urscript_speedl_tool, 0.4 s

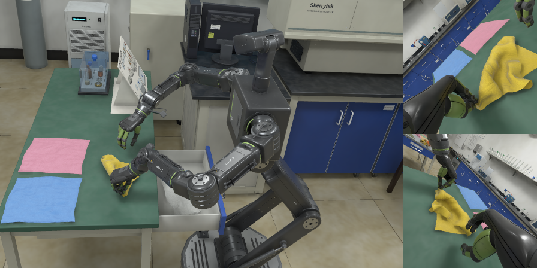R -223 1048 1477, -15 97 -19, -63 -25 -74, 35, tips 15 22 124, 24 72 125, 7 72 125, -10 40 66, -21 39 60. L -209 1087 1220, -1 100 1, 99 1 -15, 0, tips 14 -41 124, 26 -46 124, 7 -47 126, -10 -43 56, -22 -42 51. Base. Camera 1918, 5 55 84, 100 -9 0

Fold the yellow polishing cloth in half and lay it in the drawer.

speedl(in_tool([0.009, 0.002, 0.007, -0.01, 0.01, -0.05]), a=5) # right
rq_move(163) # right
set_thumb([0.000, 0.000, 0.000]) # right
set_index([0.000, 0.000, 0.000]) # right
set_middle([0.000, 0.000, 0.000]) # right
set_ring([0.000, 0.000, 0.000]) # right
set_little([0.000, 0.000, 0.000]) # right
speedl(in_tool([-0.007, 0.008, 0.002, 0.00, 0.00, 0.01]), a=5) # left
rq_move(255) # left
set_thumb([0.000, 0.000, 0.000]) # left
set_index([0.000, 0.000, 0.000]) # left
set_middle([0.000, 0.000, 0.000]) # left
set_ring([0.000, 0.000, 0.000]) # left
set_little([0.000, 0.000, 0.000]) # left
set_base([0.000, 0.000, 0.000])
